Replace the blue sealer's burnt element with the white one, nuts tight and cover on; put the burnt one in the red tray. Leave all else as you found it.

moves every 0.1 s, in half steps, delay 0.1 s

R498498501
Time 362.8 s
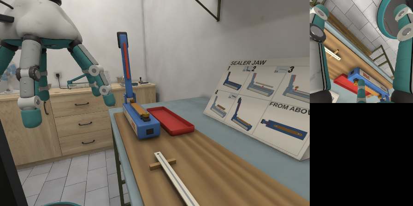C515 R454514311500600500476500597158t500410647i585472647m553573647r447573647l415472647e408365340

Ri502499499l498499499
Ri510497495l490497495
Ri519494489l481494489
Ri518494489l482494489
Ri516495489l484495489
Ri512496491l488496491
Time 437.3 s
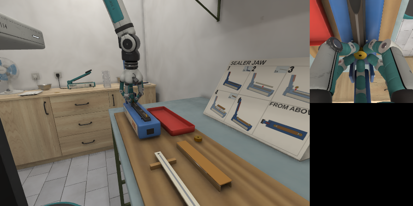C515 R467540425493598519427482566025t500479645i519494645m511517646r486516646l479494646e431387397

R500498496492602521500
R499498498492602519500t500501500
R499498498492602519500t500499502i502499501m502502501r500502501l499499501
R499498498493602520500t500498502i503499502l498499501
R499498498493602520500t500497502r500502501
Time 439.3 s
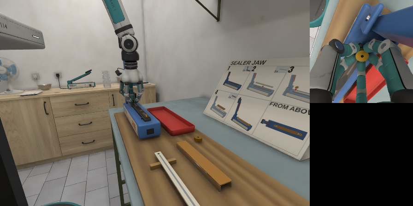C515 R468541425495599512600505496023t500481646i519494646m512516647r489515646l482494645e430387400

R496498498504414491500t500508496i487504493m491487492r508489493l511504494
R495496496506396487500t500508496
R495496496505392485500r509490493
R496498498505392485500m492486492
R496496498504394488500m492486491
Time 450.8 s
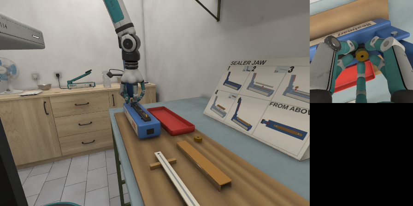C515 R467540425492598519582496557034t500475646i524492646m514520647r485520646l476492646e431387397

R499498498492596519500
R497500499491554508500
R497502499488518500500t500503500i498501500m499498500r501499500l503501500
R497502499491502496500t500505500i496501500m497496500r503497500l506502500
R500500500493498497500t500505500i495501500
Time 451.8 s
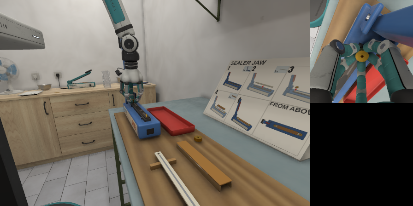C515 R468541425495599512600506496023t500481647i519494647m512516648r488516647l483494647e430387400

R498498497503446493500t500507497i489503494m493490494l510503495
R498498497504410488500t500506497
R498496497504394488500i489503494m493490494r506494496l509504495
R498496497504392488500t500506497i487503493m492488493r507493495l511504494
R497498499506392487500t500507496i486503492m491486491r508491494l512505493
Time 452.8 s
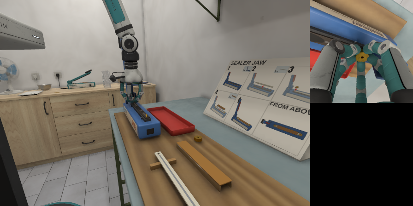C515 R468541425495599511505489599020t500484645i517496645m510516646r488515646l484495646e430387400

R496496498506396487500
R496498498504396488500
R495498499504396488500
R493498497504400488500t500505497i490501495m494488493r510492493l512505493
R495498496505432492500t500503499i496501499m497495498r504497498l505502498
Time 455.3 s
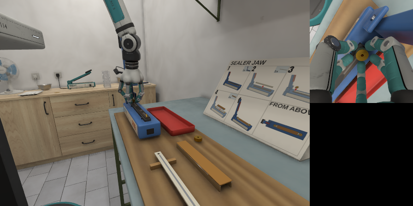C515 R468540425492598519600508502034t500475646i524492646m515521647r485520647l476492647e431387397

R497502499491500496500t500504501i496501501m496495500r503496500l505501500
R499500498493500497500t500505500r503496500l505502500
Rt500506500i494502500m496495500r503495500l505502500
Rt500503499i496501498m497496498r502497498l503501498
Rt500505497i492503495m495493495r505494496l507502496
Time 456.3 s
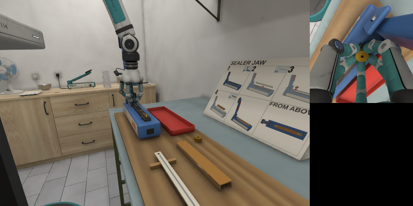C515 R468541425494599512599504516020t500482645i518495646m510516646r489514645l484495645e430387400

R496496498506390487500t500507497i488503494m494487493r507491495l510503495
R496496498505390485500t500507496i487503493m493486492r508490493l511503494
R496496498505392485500i488503493r509490493
R496496498504394488500
R496496498504396488500t500506497l512504494
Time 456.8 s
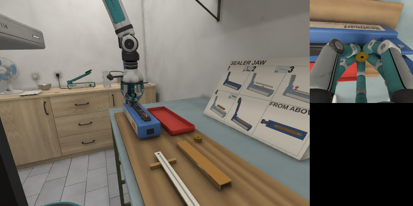C515 R468541425495599511539491592020t500483645i517495645m510516646r489514646l483495645e430387400

R496496498504396488500i489503494
R495496496506396487500
R495496496506396487500
R495498496504396488500
R495498496504396488500i490502495m495486492r510490492l513504492
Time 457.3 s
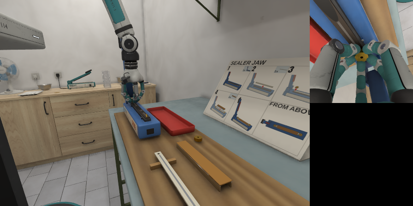C515 R468541425496599511446488583020t500483645i516495645m509516646r488514646l483495646e429387400

R495496496506404490500t500505498i493502497m496489494r508492494l510504494
R495496496505438492500t500502499i498501499m499497498r503497498l504501498
R497496495505476497500t500500499i500501500m500501500r500501500l500501500
R497494495509496504500t500500499i501500500m501501500l499500500
R499492494513508506500t500500499i501500500m501501500r500501500
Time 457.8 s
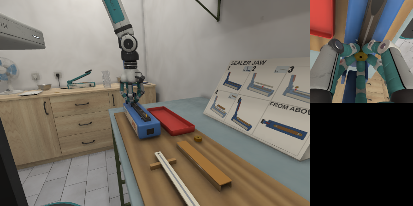C515 R468541425496599512406492532021t500481645i517494645m509516646r488515646l481494647e429387400

R500494496509538511500t500500499i501500500m501501500r499501500l500500499
R499496498499570514500t500498500i503499500m502503501r498502500l499499499
R499498498494588517500t500497500r498503500l499499499
R499498498494590517500m502502500r499502500l498499499
R499498498494590517500t500499500m501502500r499501500
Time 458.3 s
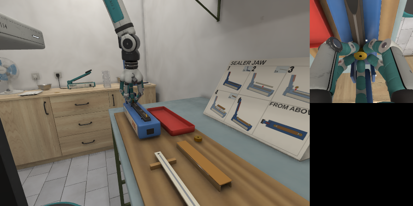C515 R467540425493598518429482568027t500479645i519494645m511518647r486517646l479494646e430387397

R499498498494590517500t500499501i502499501m502502500r500501500l498499500
R499498498494590517500t500498501i503499501m503501500
R498498497494588517500r500502500l499499501
R498498497492588519500t500498501
R499498498493584516500
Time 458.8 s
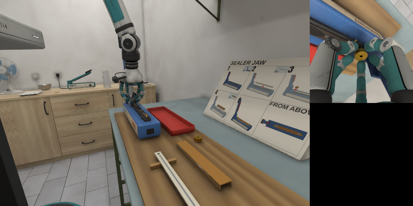C515 R467540425493598519506482598032t500476646i522493646m514520646r486519646l477493646e431387397

R499500498491554508500
R497502499488520500500t500501500i500500501m499499500r501499500l501500500
R498502501491502496500t500505500i497501501m497496500r502496500l505502500
R500500500493498497500
Rt500505500i495502500m497496500r503496500l505502500
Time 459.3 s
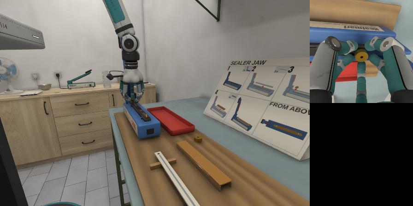C515 R467541425494599514546491588033t500476646i523492646m514520646r486520646l477492647e430387399

R499498498499500498500t500504500i495502500m497496500r503496500l505501500
Rt500502499i496502498m498497498r502497498l504501498
Rt500504497i492503495m495493495r505494495l507502495
R498500497500494500500t500508495i488504492m492489492r508490492l512504492
R498498497502464496500t500509495i487504492m492488492r508489492l513505492
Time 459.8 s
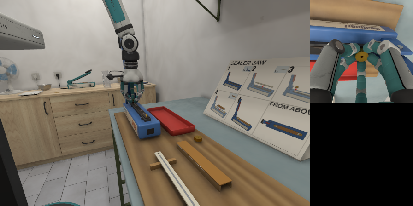C515 R468541425495599512545492589022t500482646i518494646m511516646r488516646l482494646e429387400

R498496497504432491500i488504493r508490494
R498496497503416489500l512505494
R498496497503412489500
R496496498506412490500t500507497i489503494r508489493
R496496498506412490500l512505493
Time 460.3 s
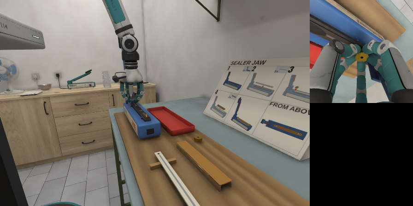C515 R468541425495599511488489599020t500484645i516495645m510516646r489515646l483494646e429387400

R496496498504412488500
R496496498503414489500
R496496498502432492500t500507496i490503495m494488493r509489492l513507492
R498496497503452493500
R498496497502462496500
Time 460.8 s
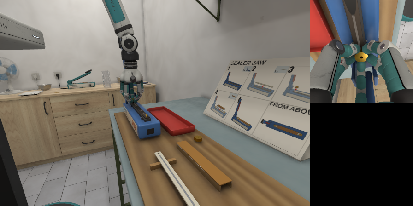C515 R468541425496599511423490563020t500483646i516494645m510515645r488515645l483494646e429387400

R498494497502464496500
R496494498502468496500i490505494m494490494r508490493
R496494498502474496500
R498496497501484497500
hold
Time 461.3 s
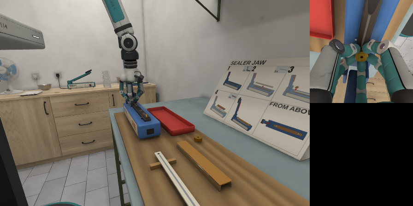C515 R468540425496599512407492535019t500483645i516494645m511514645r489515645l483494646e429386400

hold
R498488497
R499480494
R502472485500504500500
R508470470499510503500
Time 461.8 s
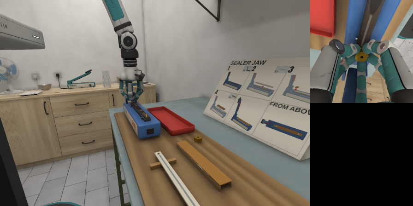C515 R468538424496599511406493533020t500483645i517494645m511515645r490515645l483495645e428384399

R513476443498528504500t500508496i490506494m492490494r506489494l512505493
R516486418495546503500
R519494400493562504500
R520500390491572505500
R521502383491578505500
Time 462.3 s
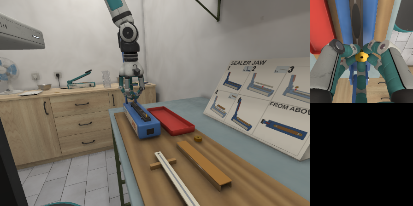C515 R471534408497600509421492561020t500483645i517495645m511515646r489515645l483494645e428380389

R520502378491582505500
R522502377493582504500
R522504377492582502500
R522504377491582501500
R523502379491580501500
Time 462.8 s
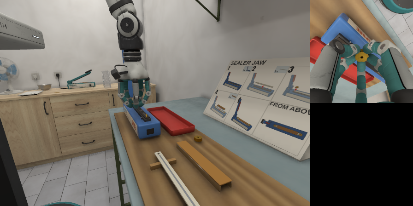C515 R478535376498600505485495599020t500483645i517495645m510515646r489515645l483494645e432382372

R522504382493582500500
R519514391493582500500m493489493l512507493
R514536417496584500500
R509560445496588500500
R503578475497584499500
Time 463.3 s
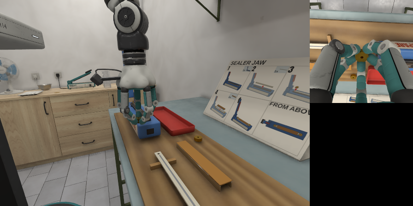C515 R483539347499600501558500582020t500483645i517495645m511515646r489515645l483495645e434388356

R500584493497576499500
R498568501499554498500
R498544501499530498500
R497522499500512500500
R496512500500504500500t500506497i492503496m495491495r506492495l509505495
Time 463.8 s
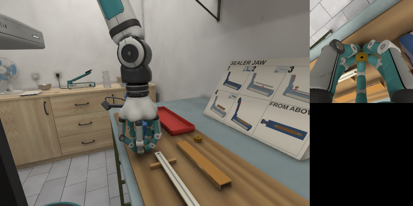C515 R484558343499600500593501536020t500483645i517495645m511515646r489515645l483495645e441403353

Rt500502499i497501499m498497499r502497499l503502499
Rt500499500i501500500m500501500r499500500l499500500
R500498500r499500500
Rm500501499r499500499
Rt500499499i501500499m501500499r500501499l499500499
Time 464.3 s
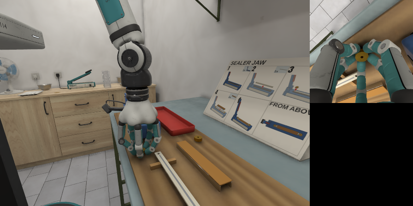C515 R484559343499600500594501535023t500482646i518494646m511517646r488516646l482494646e442405353

Rt500497500i503499500m502502500r498502500l497499500
Rt500496500i504499500m503503500r498503500l496499500
Rm502502500
Rt500497500m501501500
Rt500497501i502499501m501501501r499501501l498499501
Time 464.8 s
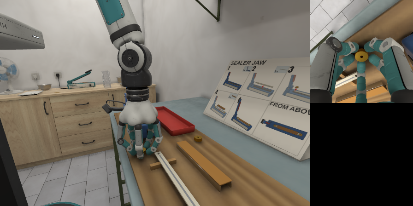C515 R484559343499600500594501535030t500478645i522493646m514519646r486519646l478493646e442405353

hold
R498494501
R498476501
R497454499i501500500
R497428499l499500500
R497412499
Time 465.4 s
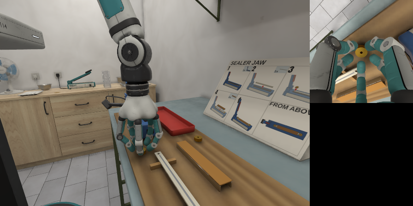C515 R484555343499600500594501535034t500475646i523492646m515520647r485520647l477492647e440401353

R498412501
R498428501
R500458500
hold
R497498499
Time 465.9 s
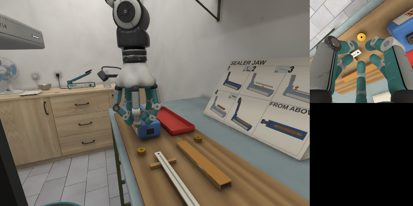C515 R484536343499600500594501535034t500475646i524492646m515520647r485520647l476492647e433386355

hold
Rt500499500r500501500
Rt500490504i513496504m506508503r495508503l487496504
Rt500469507i540487506m518524506r482525506l458486505
Rt500449503i563479498m529540503r471540503l437479498
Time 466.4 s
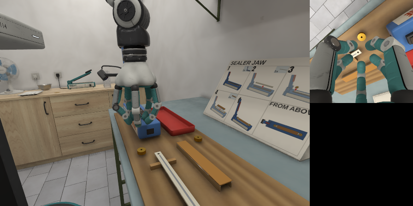C515 R484536343499600500594501535034t500475646i524492646m515520647r485520647l476492647e433386355

Rt500448497i569477485m531542498r469543498l431477484
Rt500465494m523532494r477532494
Rt500482495i526492486
Ri511496492l487496491
Ri509497493m502503499l490497492
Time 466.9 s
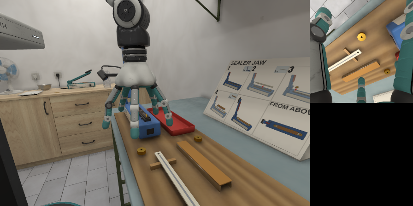C515 R484536343499600500594501535157t500413648i603466638m551570648r449570648l397466637e433386355

Ri507498493
R498498501t500505500m499499500r501499500
R497496514t500508500i503499497m497495500r503496500
R494494525t500511500m495493500r505493500
R492494530t500510500m494492500r506492500
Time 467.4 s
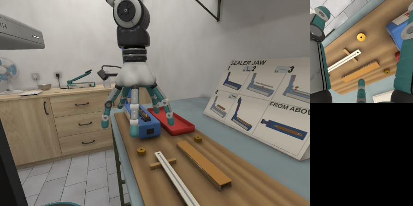C515 R484536344499600500594501535157t500414647i609465633m551570647r449571647l387463629e433386355

R492494530t500508500m494492500r506492500
R494494529t500506500m494491500r506492500
R494494529t500505500m494491500r506491500
R492494530t500505500m494491500r506491500
R492494530t500506500m493491500r506491500
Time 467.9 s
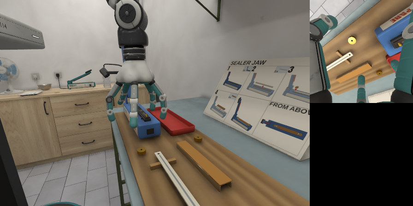C515 R482534352499600500594501535128t500427647i610464632m542558647r458558647l387463629e432384360

R492494530t500507500m493491500r506491500
R492494530t500507500m493491500r507491500
R494494529t500508500m493491500r507491500
R494494529t500508500m493491500r507491500
R494494529t500508500m493491499r507491500
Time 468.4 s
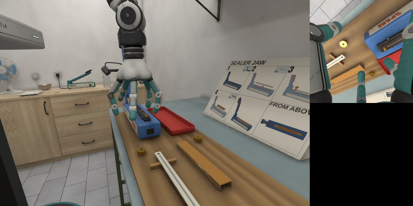C515 R481533361499600500594501535099t500437647i610464632m532544647r467545647l387463629e432382365

R492494530t500508500m493490495r507490496
R492494530t500509500m493490491r507490492
R492496530t500510499m494491488r507491488
R494496529t500511497m494492490r506491489
R494494529t500511493m494492494r506492493
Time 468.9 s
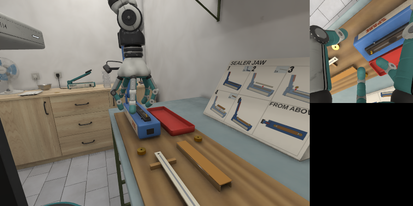C515 R480532369499600500594501535066t500451647i610464632m521529639r478530640l387463629e431380370

R494494529t500511491m497496498r505492497
R493494527t500510489m498497499r502497499
R491494528t500510492m498496500r502497500
R492494530t500510496m498497500
R494494529t500504500m499499499r501499499
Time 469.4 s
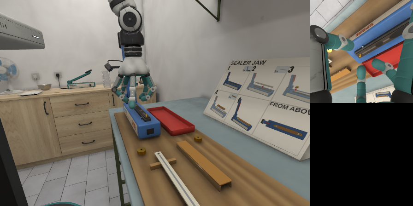C515 R478531377499600500594501535041t500468634i610464631m516522633r484521633l387463629e430379375

R494494529t500498501i501500499m498498498r503497498l501500501
R493494527t500496499i502499498m499499500r501499500l500500499
R491494528t500500499
R493494527t500506499i503499497m500500501r499501501l499500499
R494494529t500505498i502500498m499499499r501499499l498500498
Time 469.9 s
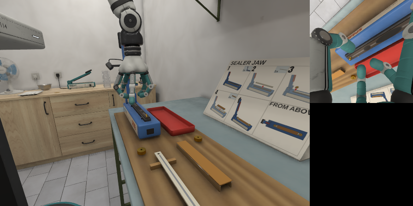C515 R477530385499600500594501535036t500470633i610464631m514520632r486519632l389464631e429378379

R494494529t500502500i502500498m500501500r499500500l497499497
R492494530t500501500m500499500r500500499
R493494527i504499496m500500501r499501501l496499496
R493494527r500501500
R493496527
